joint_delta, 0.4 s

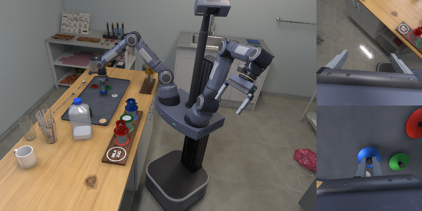R joints 37 32 -14 83 -8 50 -18, 383 -565 55, 0 0 -100, -42 -91 0, 14. L joints 58 -22 3 81 19 88 -61, 274 457 470, 56 -4 -83, -8 -100 0, 110. Torso joints 577. Base. Camera 1010 888 992, -52 -63 -57, -80 60 6

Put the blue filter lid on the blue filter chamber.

R394398484629454496600497 B500500500
